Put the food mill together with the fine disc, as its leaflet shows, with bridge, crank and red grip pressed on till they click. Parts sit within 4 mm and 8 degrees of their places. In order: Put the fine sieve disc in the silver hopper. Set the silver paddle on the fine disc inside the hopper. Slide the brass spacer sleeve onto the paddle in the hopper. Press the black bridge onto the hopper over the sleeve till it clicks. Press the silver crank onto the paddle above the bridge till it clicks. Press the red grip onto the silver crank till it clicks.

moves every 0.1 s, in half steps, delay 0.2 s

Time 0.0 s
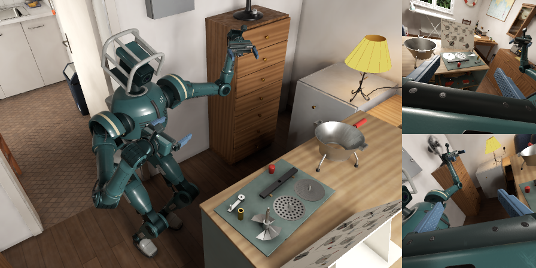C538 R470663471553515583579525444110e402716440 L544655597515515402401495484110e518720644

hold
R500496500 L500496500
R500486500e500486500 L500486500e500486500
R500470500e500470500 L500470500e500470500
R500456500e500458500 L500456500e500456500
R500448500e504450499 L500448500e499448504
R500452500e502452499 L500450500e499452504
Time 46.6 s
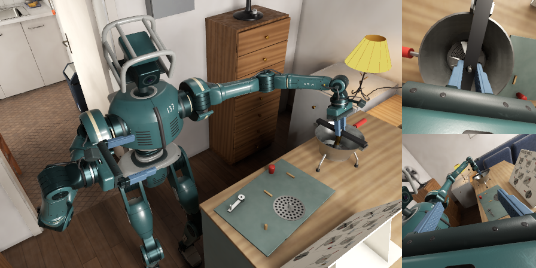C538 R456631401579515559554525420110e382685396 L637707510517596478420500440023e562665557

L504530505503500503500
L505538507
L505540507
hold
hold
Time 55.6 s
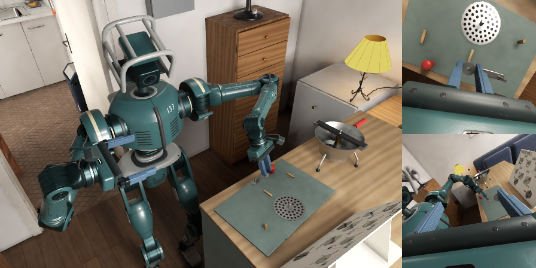C538 R456631401579515559554525420110e382685396 L561714470526594477435500424025e563666554

L591462546502504499500
L591464546500504500500
L591466546500506500500
L593468546
L593468546499506498500
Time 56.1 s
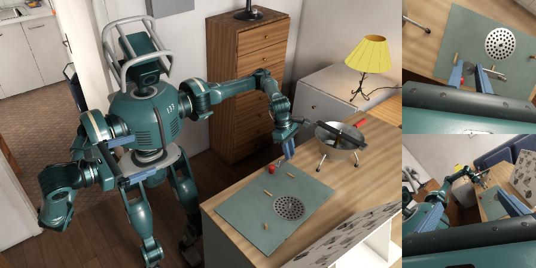C538 R456631401579515559554525420110e382685396 L583705481524594477432500427025e558667567

L591468546499506498500
L591470548502506499500
L593470548502504499500
L594472545499504498500
L595474547499506498500
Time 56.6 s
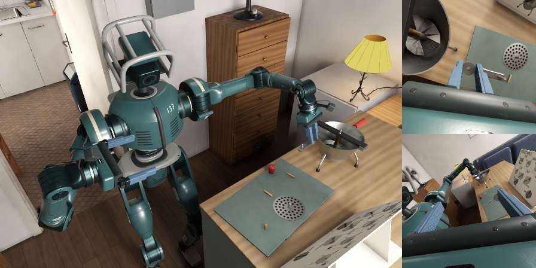C538 R456631401579515559554525420110e382685396 L610696495523594476428500431025e557667569

L593478548
L590482545500504500500e515484465
Re497498499 L582488539e515480463
L568496531501502497500
L546506522
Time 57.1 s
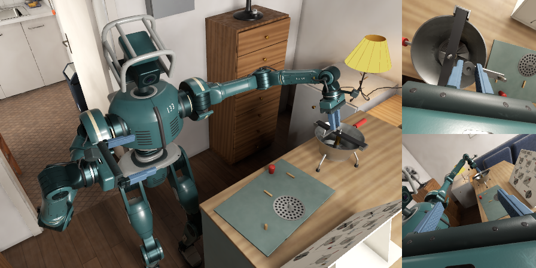C538 R456631401579515559554525420110e382685396 L631692506522594474426499433025e561664561

L523516511
L510514503
hold
hold
hold
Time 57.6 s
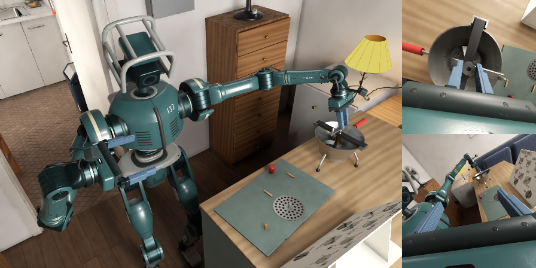C538 R456631401579515559554525420110e382685396 L638694509523594475425501433025e562663558

hold
L499504503
L498508505501502502500
L498514505
L498518501
L500522500
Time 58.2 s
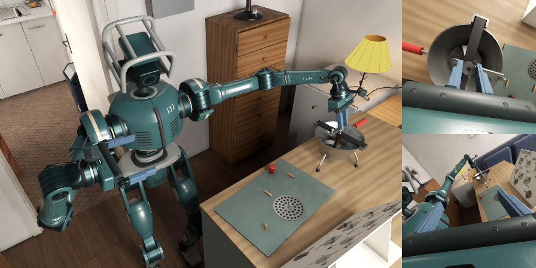C538 R456631401579515559554525420110e382685396 L637696510522594475425501434025e562664559

L500526500
L501528502501500502500
L502526506
L505532507503498503500
L507540508506498504500
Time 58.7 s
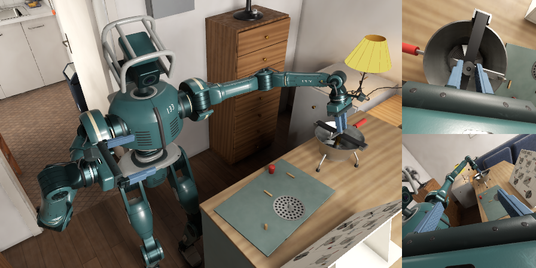C538 R455631401579515559554525420110e382685396 L637700510523594474425500434025e561665560

L507542508
hold
hold
L504526505505500502500
L503514503503500501500
L501504502
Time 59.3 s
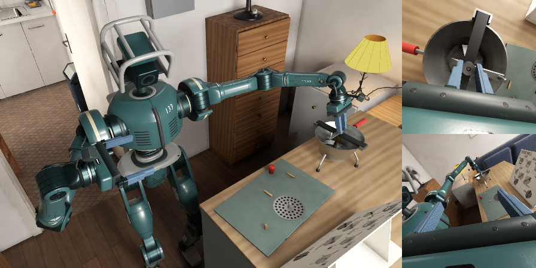C538 R455632401580515559554525420110e381685396 L637700510523594474425500434025e561665559

L500496500
L500494500
hold
hold
hold
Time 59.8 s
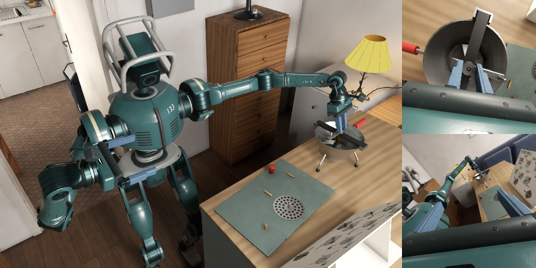C538 R456631401579515559554525420110e382685396 L638700510522594476425500434025e561665559

hold
L500498500
L500500500499500498515
hold
L498502501
hold
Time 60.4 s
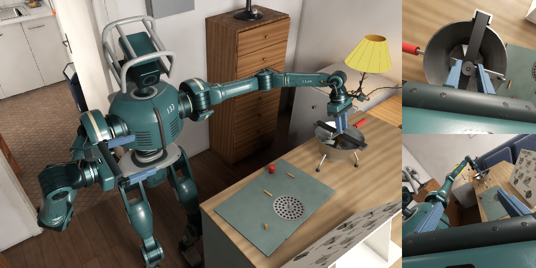C538 R456631401579515559554525420110e382685396 L637700510523594475425501434040e561665560

hold
hold
L500478500500500500512
L496456499
L474450492500498500500
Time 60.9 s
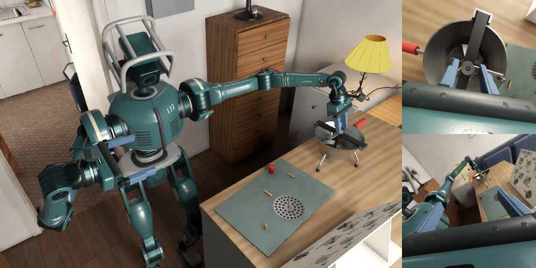C538 R456631401579515559554525420110e382685396 L637699510523594475425501434046e561665560

L447460489500494500500
L422482483500488500500
L405504478500484500500
L400522476501482502500
L398532476501482502500
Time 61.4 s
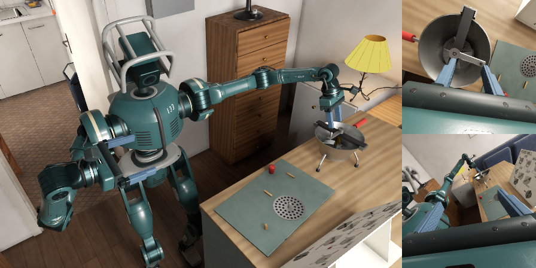C538 R456631401579515559554525420110e382685396 L622691506525594477430501428052e558667568

L400538476501482502500
L402542475498482501500
L404548474498482501500
L405552476499482503500
L407554478501482502500
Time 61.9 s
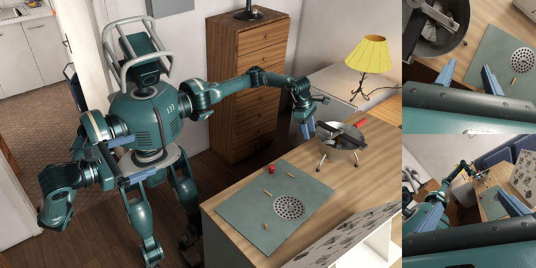C538 R456631401579515559554525420110e382685396 L594702499529594481445501417052e552670577

L410558479501482502500
L414564479501482502500
L421566481498482501500
L435566483498486501500
L451562488500490500500
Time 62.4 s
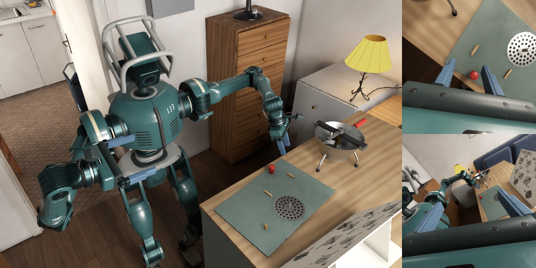C538 R456631401579515559554525420110e382685396 L573717494531594486458501409052e552670577

L472552493
L486540496
L496522499
hold
hold
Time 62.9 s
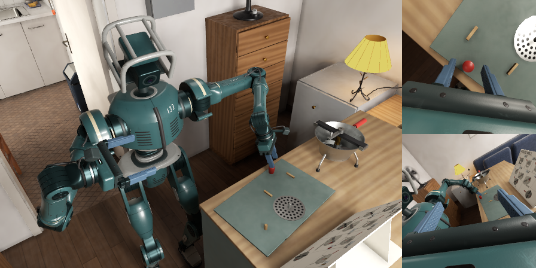C538 R456631401579515559554525420110e382685396 L566729493532594487462501408052e554670574

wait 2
L500520500499500503500
L497540499
L497546499
L499536498
L500520500
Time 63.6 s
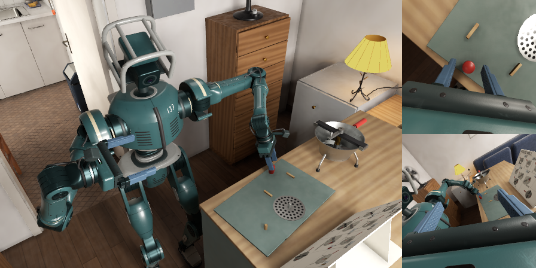C538 R456631401579515559554525420110e382685396 L566735492531594487462500408052e554670573

L500506500
hold
L500500500500500500460
L500500500500500500460
L500500500500500500460
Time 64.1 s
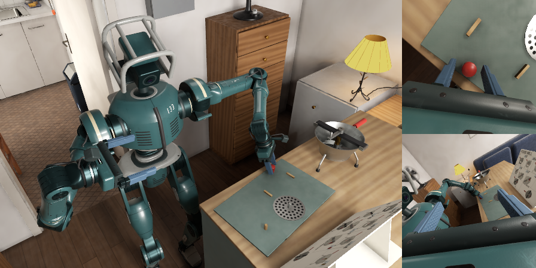C538 R456631401579515559554525420110e382685396 L566738492531594487462500408050e555670573

L500500500500500500460
hold
hold
L500498500
L500482500
L500466500
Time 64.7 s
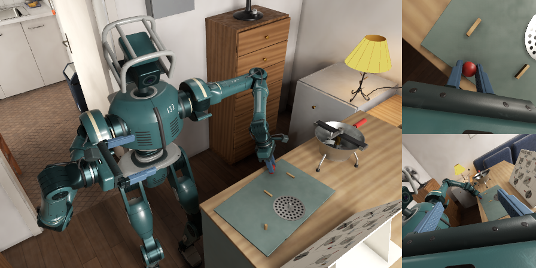C538 R456631401579515559554525420110e382685396 L566738492531594487462500408026e555670573

L500464500
L498472501
L500484500
L500492500
hold
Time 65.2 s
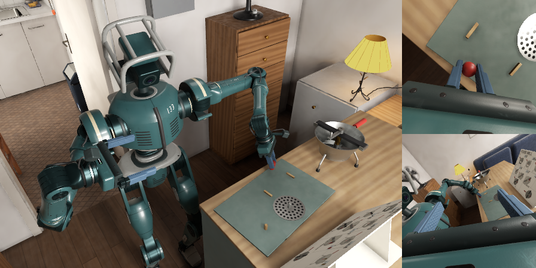C538 R456631401579515559554525420110e382685396 L565731492531594487462500408026e554669574

L500500500
L502498499
L511480500
L524456502
L547436507
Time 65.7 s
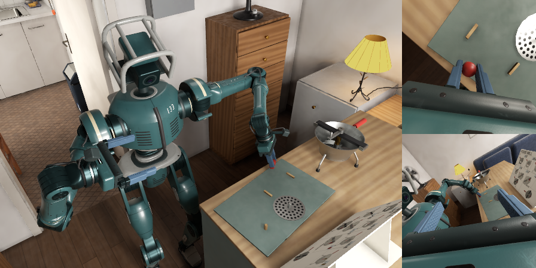C538 R456631401579515559554525420110e382685396 L566728492531594487462500408026e554669574

L567426508
L578422511
L584424511
L586426510
L588428509
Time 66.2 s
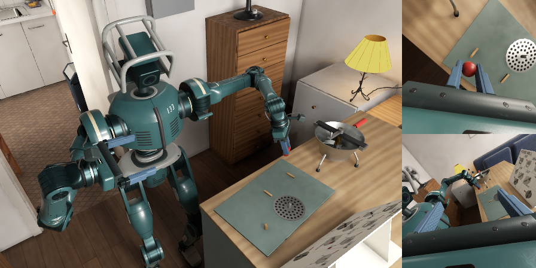C538 R456631401579515559554525420110e382685396 L583710495531594487462499408026e553669575

L591432510
L593434512
L595438511
L593444510
L586458510
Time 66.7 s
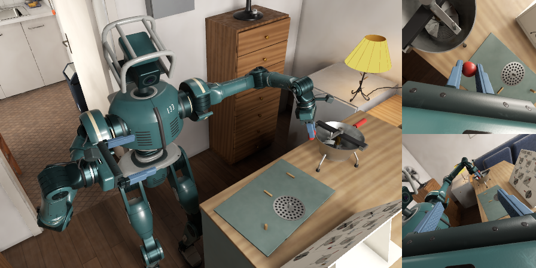C538 R456631401579515559554525420110e382685396 L610690498530594487462499408026e558667567

L573474508
L548496504501498497500e507488476
L527512503
L510512503
L503508501
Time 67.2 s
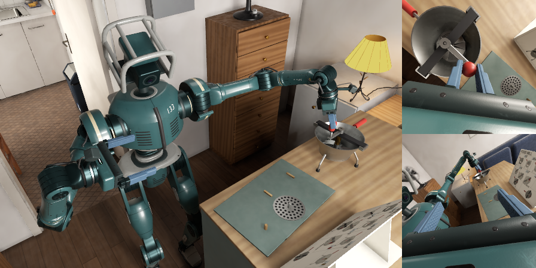C538 R456631401579515559554525420110e382685396 L624687499531594488462500407026e562664559

hold
hold
hold
L501504502
L501510504
L499516504
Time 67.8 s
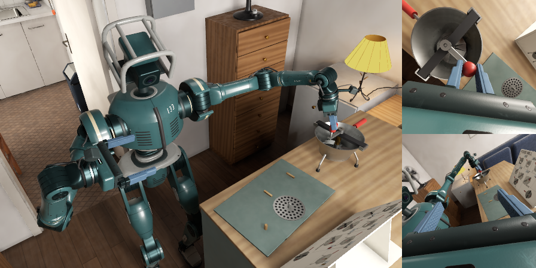C538 R456631401579515559554525420110e382685396 L624688499532594488462500407026e561664559

L498518501
L500522500
L500526500
L500524500
L500522500
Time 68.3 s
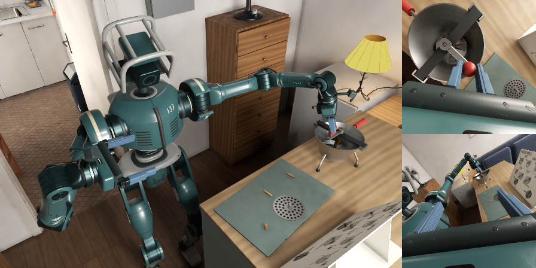C538 R456631401579515559554525420110e382685396 L624693500532594488462501407026e561666561

L503522501501500502500
L503524503503500501500
L506530506503500503500
L509536507504498505500
hold
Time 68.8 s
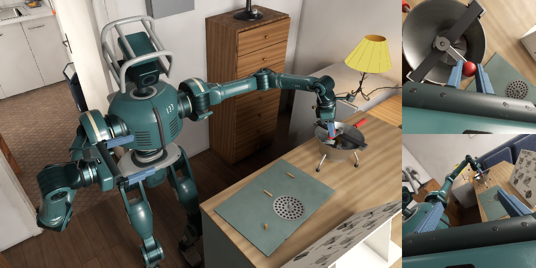C538 R455631401580515559554525420110e382685396 L624697499531594487462500408026e560666562

L509532507
hold
hold
L505516507503500501500
L504506505502500499500
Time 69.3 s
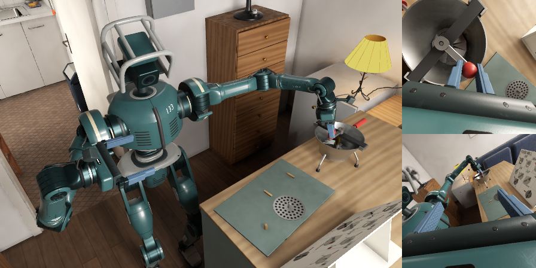C538 R455632401580515559554525420110e381685396 L624698499531594488462500407026e561666561

L503498503501500497500
L501492502
L501492502499500498500
hold
hold
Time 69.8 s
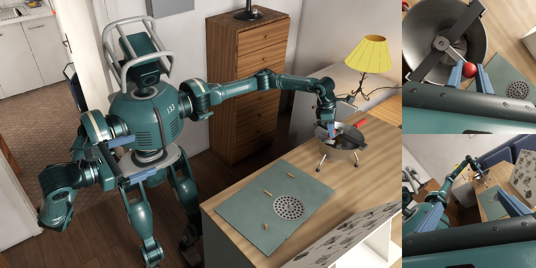C538 R456631401579515559554525420110e382685396 L624698500531594487462500407026e560666562

hold
hold
L497500499502500499516
hold
L500502500
hold
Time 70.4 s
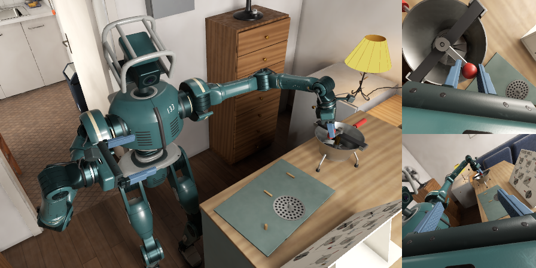C538 R456631401579515559554525420110e382685396 L624697500532594487462500407040e560666562

hold
hold
L498480501
L496458501500500500540
L488438502500500500540
